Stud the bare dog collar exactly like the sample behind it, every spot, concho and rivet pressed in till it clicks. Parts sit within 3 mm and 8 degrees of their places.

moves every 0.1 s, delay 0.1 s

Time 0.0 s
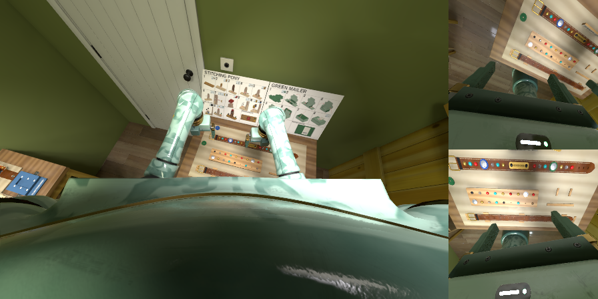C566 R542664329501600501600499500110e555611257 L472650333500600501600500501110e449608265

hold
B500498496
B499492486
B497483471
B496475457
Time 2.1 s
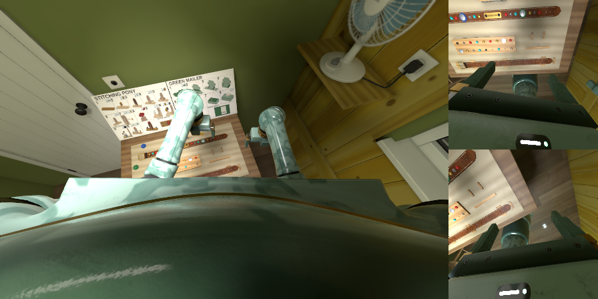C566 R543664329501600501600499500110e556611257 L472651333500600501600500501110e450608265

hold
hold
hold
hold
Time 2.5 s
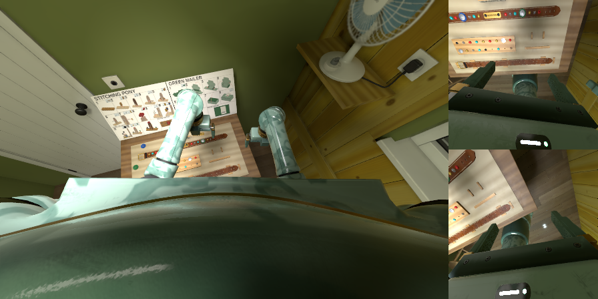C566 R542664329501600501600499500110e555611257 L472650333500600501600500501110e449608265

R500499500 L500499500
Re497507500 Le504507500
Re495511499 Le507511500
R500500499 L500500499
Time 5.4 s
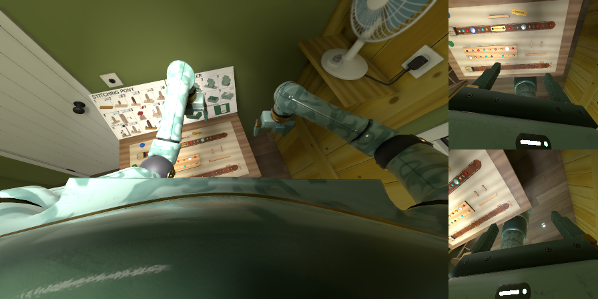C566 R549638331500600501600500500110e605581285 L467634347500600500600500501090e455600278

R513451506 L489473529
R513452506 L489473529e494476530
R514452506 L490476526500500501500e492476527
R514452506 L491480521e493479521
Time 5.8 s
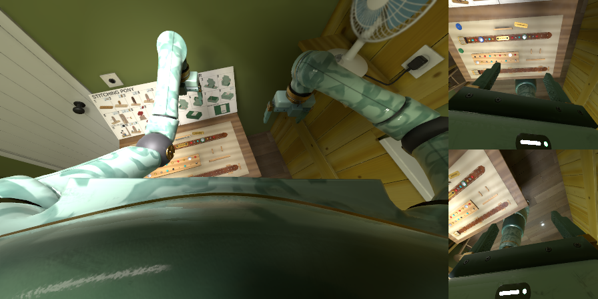C566 R556615334500600501600500500110e612566289 L462621361500600500600500501090e454588294

R512457504 L494487512500500500500
R510463503 L498494505
R507477502499500500500 L500499500
R503490501
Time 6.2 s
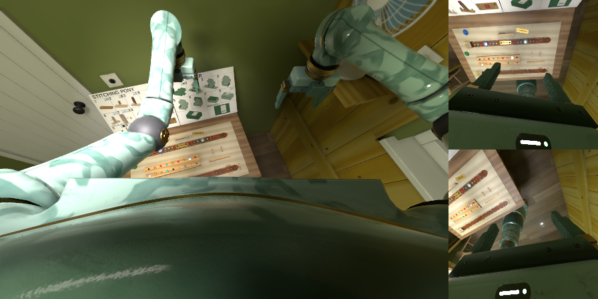C566 R560598336500600501600500500110e616556291 L460617366500600500600500501090e453585297

hold
hold
hold
R500502499e500502500 L500502499e500503500
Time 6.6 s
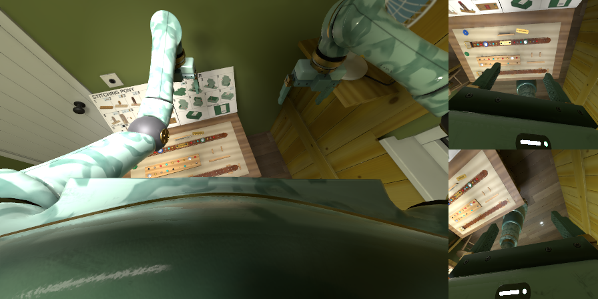C566 R561597336500600500600500500110e616556291 L460617366500600500600500501090e453585297

R500505499e502502500 L500505499e500507500
R500509500e503502501 L500509500e500510500
R500513500e503504501 L500512500e500513500
R500516500e502509500 L500516500e500517500
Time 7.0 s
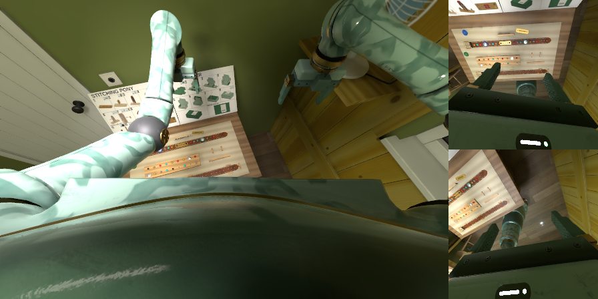C566 R561597336500600500600500500110e616554291 L460617366500600500600500501090e453585297

R499519499e502513500 L500520500e500520500
R500522499e502515500 L500523499e499522500
R500525500e502517500 L500525499e498523499
R500525500e501518500 L500525500e497522499
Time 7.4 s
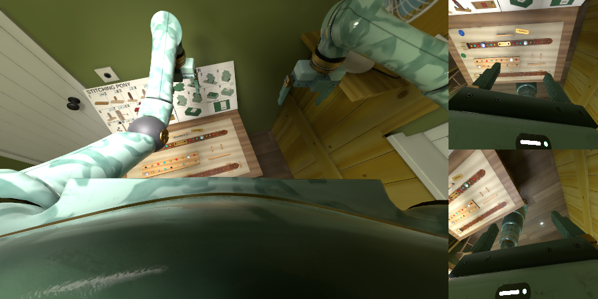C566 R561598336500600500600500500110e617552291 L460618366500600500600500501090e452586297

R500522500e501518500 L499522500e499521500
R500520499e501517500 L499520499e500522500
R500520499e501517500 L500520499e501522500
R500520499e501518500 L500521499e500522500
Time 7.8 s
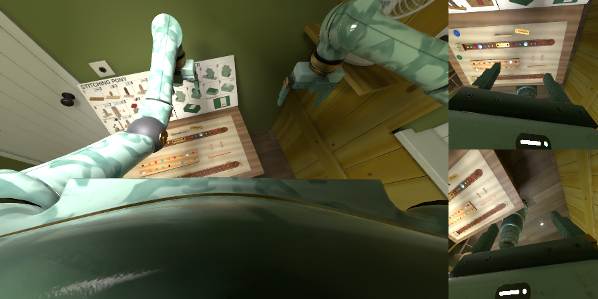C566 R561599336500600500600500500110e617550291 L460618366500600500600500501090e452587297

R500521500e501519500 L500521500e500522500
R499522500e501519500 L500522500e500522500
R500521500e501518500 L500521500e501521500
R500519499e501518500 L500519499e501521500
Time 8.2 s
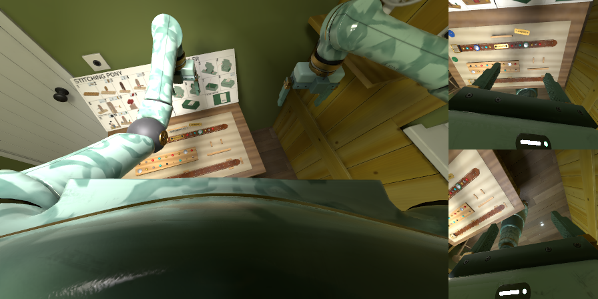C566 R561599335500600500600500500110e618549291 L460619365500600500600500501090e452587297

R500518499e501518500 L500518499e501521500
R500520500e501518501 L500521499e500521500
R500519500e501517501 L500520500e501521500
R500520500e501518501 L499520500e501521501
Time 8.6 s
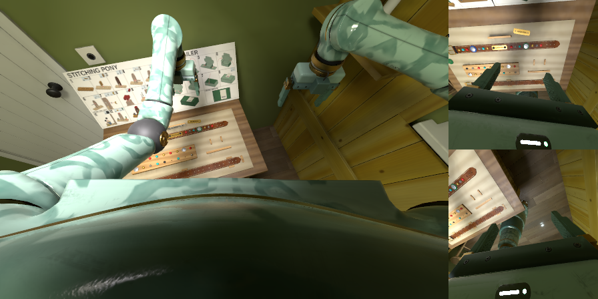C566 R561599335500600500600500500110e618548291 L460619365500600500600500501090e452586296

R500521499e501519501 L500520500e501522501
R500523499e501520501 L500522499e501523500
R499521500e501520501 L500521499e501522500
R499520500e501519501 L500520500e501521500
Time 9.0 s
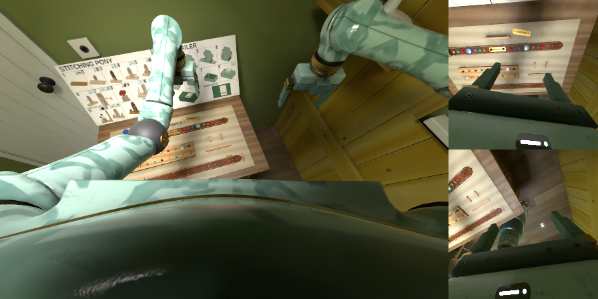C566 R561599334500600500600500500110e618548291 L460619364500600500600500501090e452588295

R499518500e501518501 L500519500e501521501
R500519499e502518501 L500520500e502522501
R500520499e502519501 L500521499e502523500
R500520499e501519501 L500520499e502522501
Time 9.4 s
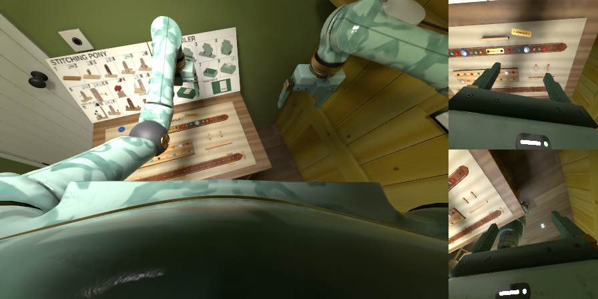C566 R561599333500600500600500500110e619547290 L460619363500600500600500501090e453588295

R500520500e501519501 L500520499e501522501
R500519500e502518501 L500519500e502522501
R500521500e502519501 L499521500e502523501
R500521500e502519502 L500521500e503523501
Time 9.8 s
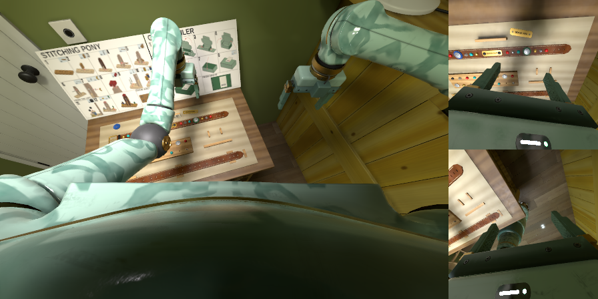C566 R561599332500600500600500500110e619546290 L460619362500600500600500501090e454589294

R500521500e502519502 L500521499e503523501
R500520499e502519502 L500520499e503523501
R500520499e502519502 L500519500e504523501
R500521499e502520502 L500521500e504524501
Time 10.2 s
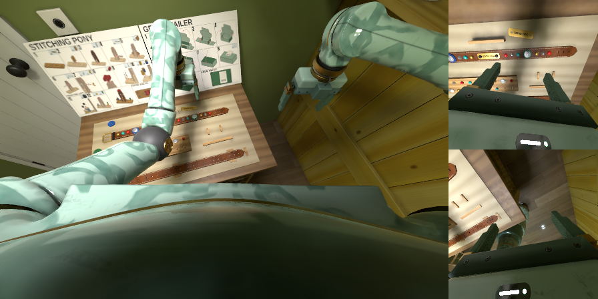C566 R561599330500600500600500500110e620545289 L460619360500600500600500501090e455590292

R500521500e502520502 L500521500e504523501
R500520500e502518502 L500520499e504523501
R500517499e502517503 L500517499e507522501
R499513499e502515503 L500514500e511520502
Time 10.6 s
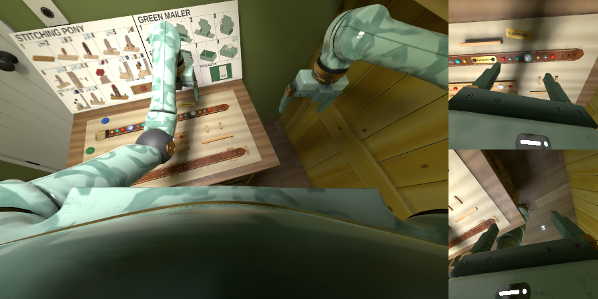C566 R561598328500600500600500500110e621544287 L460618358500600500600500501090e457591290

R500510500e502512502 L500510500e510515502
R500507499e501506501 L500506500e507508501
R500503499 L500502499
hold
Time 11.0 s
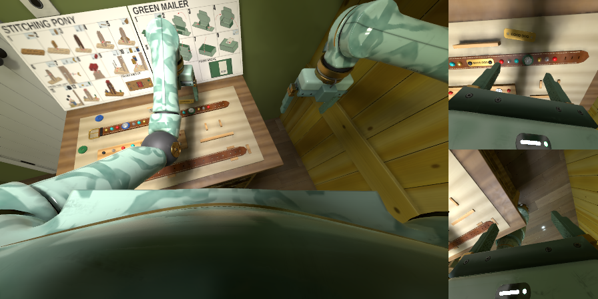C566 R561596326500600500600500500110e621541286 L460616356500600500600500501090e460589289

hold
hold
L499503503500510500460
L497505506500520500460
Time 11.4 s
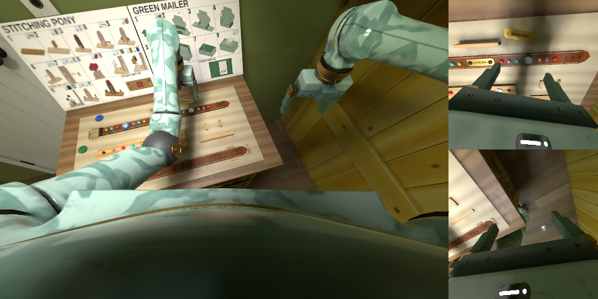C566 R561597326500600500600500500110e621541286 L460617356500600500600500500090e459589289

L495507510500529500460
L496508512500534499482
L495509512500537499500
L495509512500538499500
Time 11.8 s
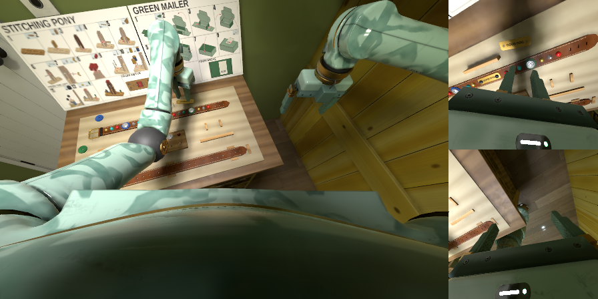C566 R561597326500600500600500500110e621541286 L458620361500600500590500457032e447588293

L495508513500539499500
L495508513500538499500
L495509513501537499500
L495508512501537500500
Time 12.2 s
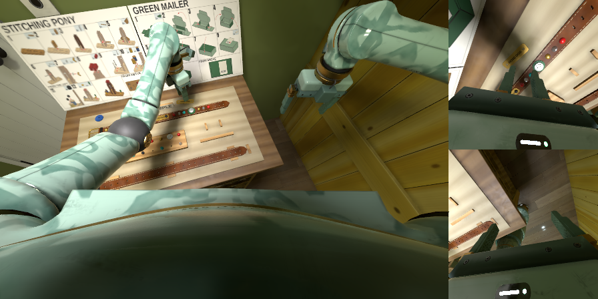C566 R561597326500600500600500500110e621541286 L456623366500600499558499419032e440584297

L496507511500533500500
L497505509500526499500
L498503505501515499500
hold
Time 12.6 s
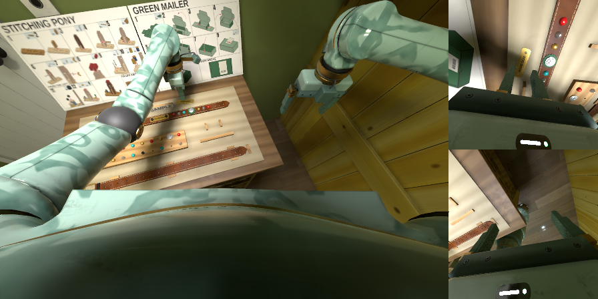C566 R561597326500600500600500500110e621541286 L454626370500600499515499401032e437579301

L500500499500501500500
hold
hold
L500512499500501500500
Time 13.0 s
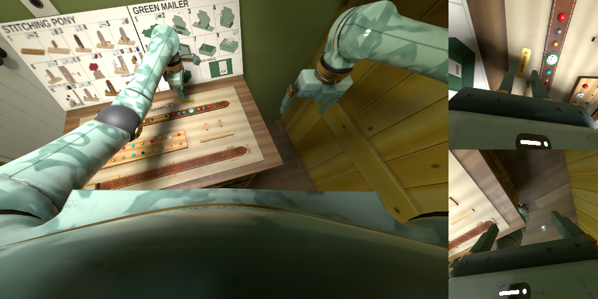C566 R561597326500600500600500500110e621541287 L454627371500600500510500401032e437579301

L501522499
L500523499
L500516500501500500500
L500510500
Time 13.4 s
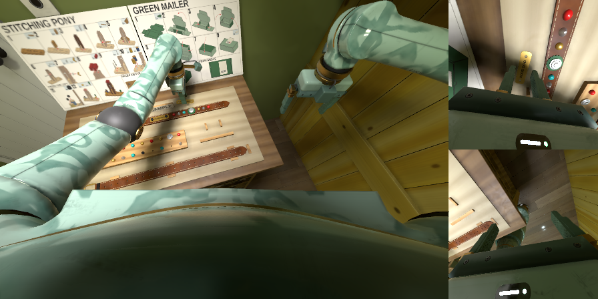C566 R561597326500600500600500500110e621541286 L455634371500600500509500400032e437579300

L500505500
L500502499
hold
hold
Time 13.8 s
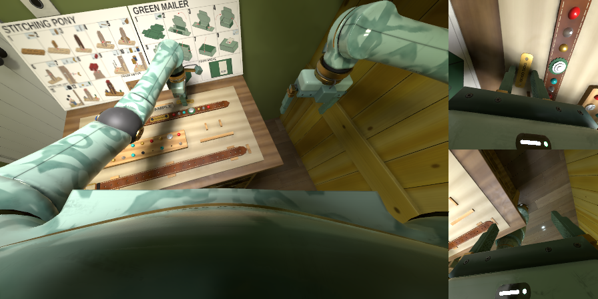C566 R561597326500600500600500500110e621541287 L455636371500600501509501400032e437580300

L500502499500500500468
hold
hold
L500502500
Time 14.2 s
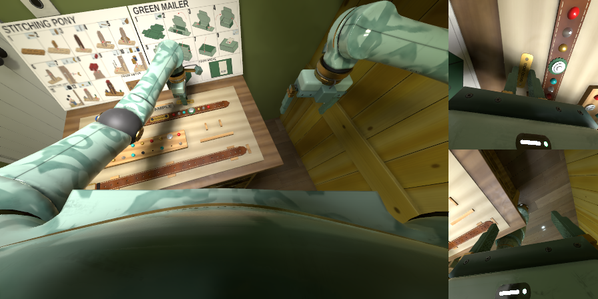C566 R561597326500600500600500500110e621541287 L455636371500600501509501400021e437580300

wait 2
L500494500
L500486499
L499479496
L499478490
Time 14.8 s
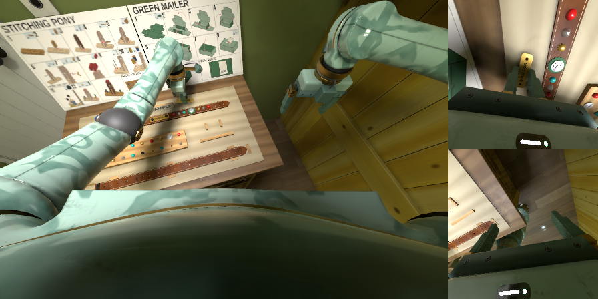C566 R561597326500600500600500500110e621541286 L455634371500600501509501400021e437580300

L497485477499499500500
L496493464499498500500
L495498455500497500500e488534467
L494498452500496500500e476527468
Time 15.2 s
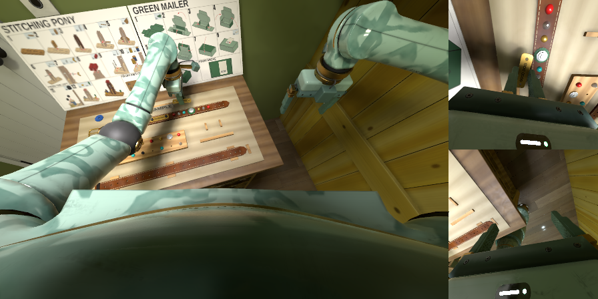C566 R561597326500600500600500500110e621541286 L454627362500600501511501401021e434588293

L494498451499496500500e459515473
L494499449499496500500e446502477
L495500448498497500500e442492481
L495501448498497499500e446486482
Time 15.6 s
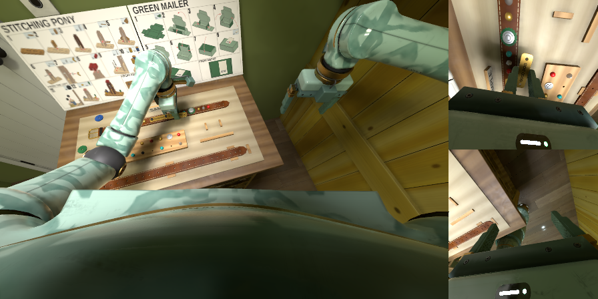C566 R561597326500600499600500500110e621541286 L452626341499600503516503401021e419596280

L495502448498496499500e456490479
L495502449498496499500e467495475
L495502449498496500500e473498473
L495502449499496500500
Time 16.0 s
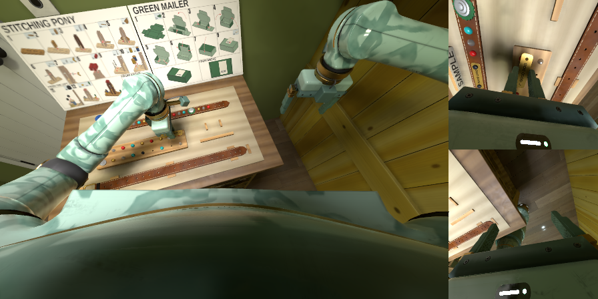C566 R561597326500600500600500500110e621541286 L450627317500600501522501402021e397592268

L495503449499497500500
L495504450499497500500e480498469
L495503456499497500500e485498471
L496502464499497500500e488498476
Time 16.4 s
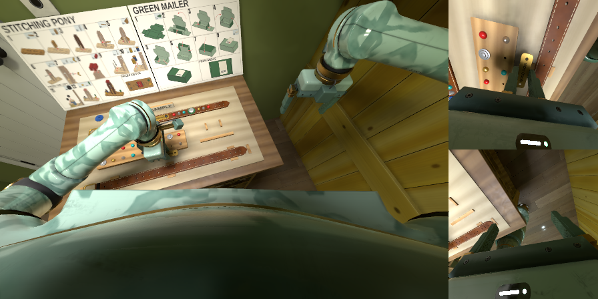C566 R561597326500600500600500500110e621541287 L448628299500600501526501403021e391591258

L498502480
hold
L500500499
hold
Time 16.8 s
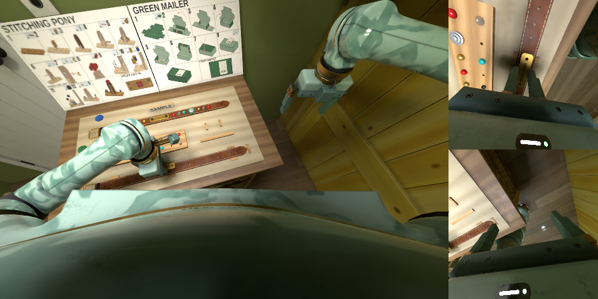C566 R561597326500600500600500500110e621541287 L447629289500600500528500404021e388591252

L500501500
L500508499
L501514499
L501513499
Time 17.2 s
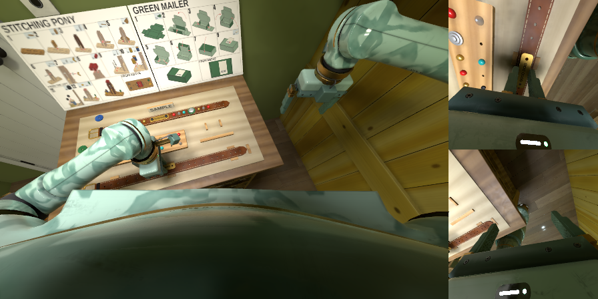C566 R561597326500600500600500500110e621541287 L447631289500600500528500404021e389592249

L501510499500499500500
L500506500
L500503500
hold
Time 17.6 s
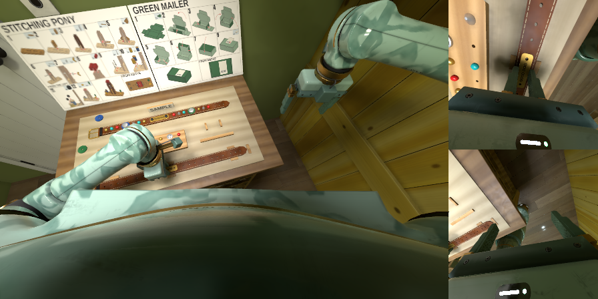C566 R561597326500600500600500500110e621541287 L447635289500600500529500404021e390593248

hold
hold
L500500499500500500510
hold
hold
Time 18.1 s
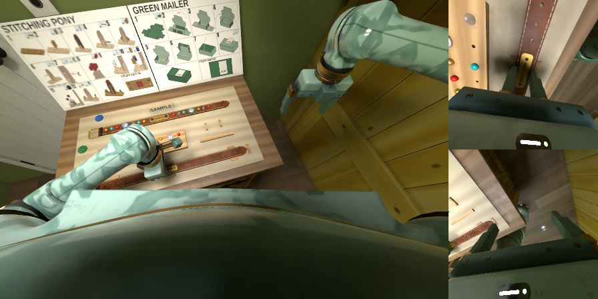C566 R561597326500600500600500500110e621541287 L447635289500600500529500404031e390593247

hold
L500497500
L500491500
L495486502
L487485503
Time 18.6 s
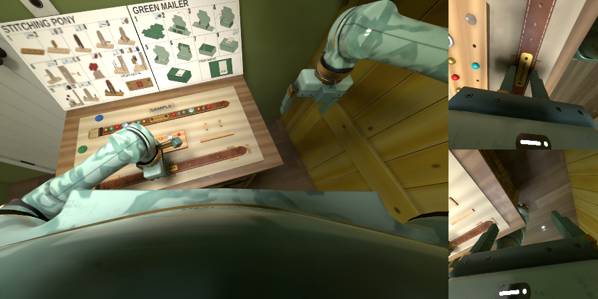C566 R561597326500600500600500500110e621541287 L447633289500600500529500404031e389593249

L476488505500500500513e483485494
L465493508e480482485
L457496510e477477481
L451497511e476473479
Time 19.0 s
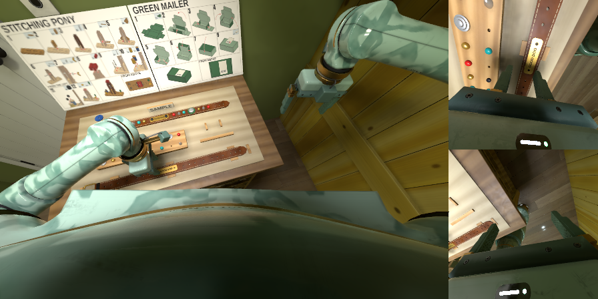C566 R561597326500600500600500500110e621541287 L436628292500600500529500404044e380584245

L449498511499500500500e478473480
L448498512e482475482
L449497512e485476484
L448497512e488479486
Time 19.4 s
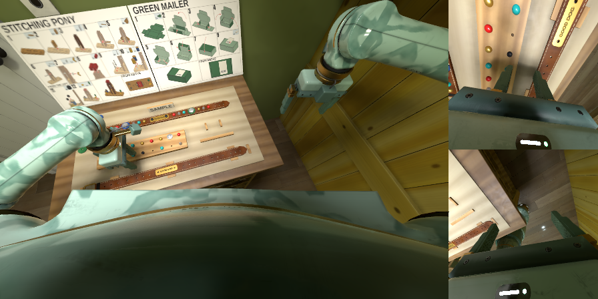C566 R561597326500600500600500500110e621541287 L417627296500600499529499404044e373575239

L448498511e492485488
L449499511e496492491
L449499512
L449500512
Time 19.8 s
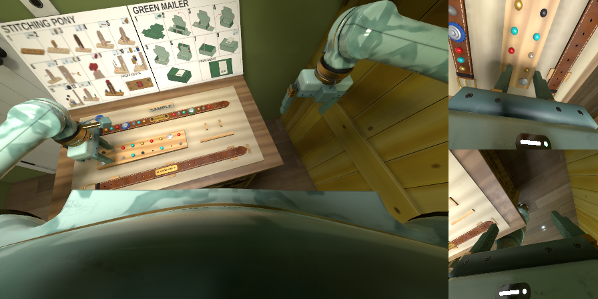C566 R561597326500600500600500500110e621541287 L395626301500600500529500404044e370568233

L450501511
L449501512e501503506
L453500511e502504509
L461500509e501503510
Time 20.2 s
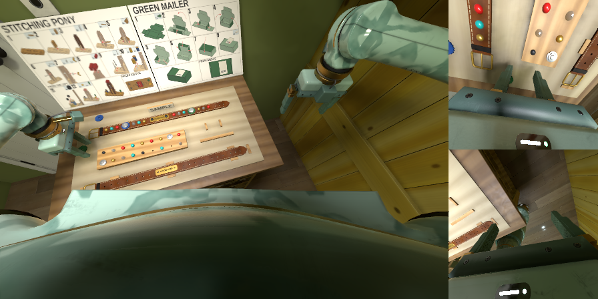C566 R561597326500600500600500500110e621541287 L370626307500600500529500404044e369568235

L473500506
L489501503
hold
L501500499500500500500
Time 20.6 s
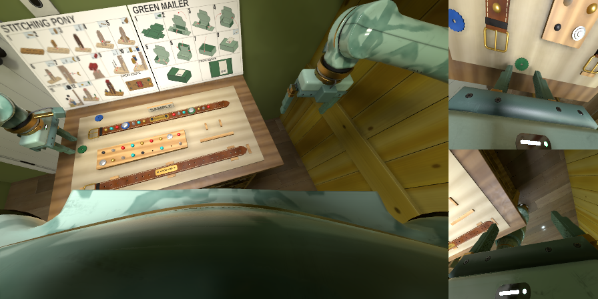C566 R561596326500600500600500500110e621541286 L361626309500600500529500404044e370568237

hold
hold
L501511501
L501521502
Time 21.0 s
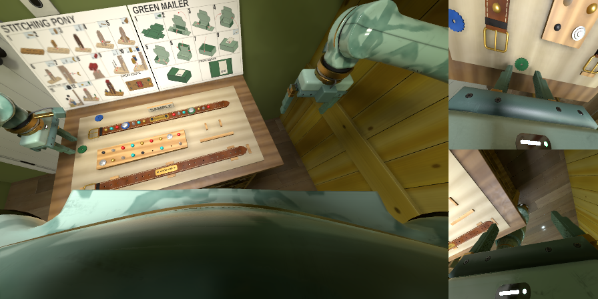C566 R561596326500600500600500500110e621541287 L361626309500600500529500404044e370569237

L501522502
L500516501501501500500
L500510500
L500506500
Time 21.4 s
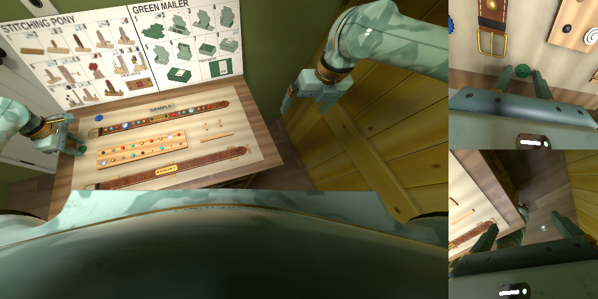C566 R561596326500600500600500500110e621541286 L361634310500600500528500404044e372573238

hold
hold
hold
L500502499500500500460
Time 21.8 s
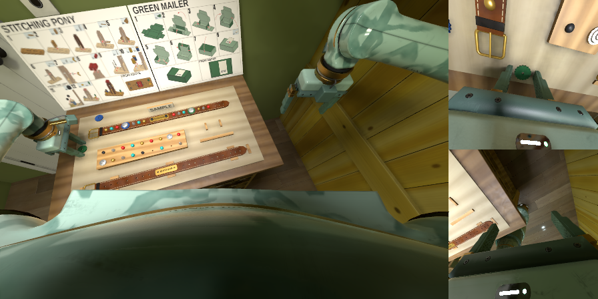C566 R561596326500600500600500500110e621541287 L361635310500600501528501404044e372574238

L500502499500500500460
L500502500500499500468
hold
hold
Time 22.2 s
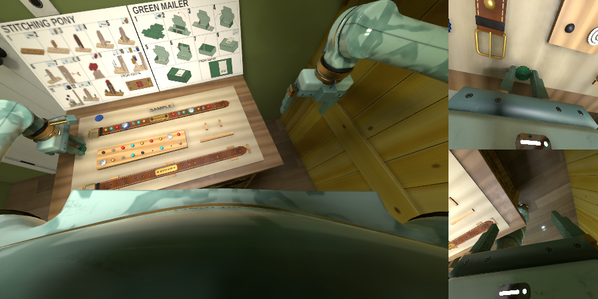C566 R561596326500600500600500500110e621541287 L361635310500600501529501404031e372574238

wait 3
L500494500
L501486500
L504479499
L510478498e495489498
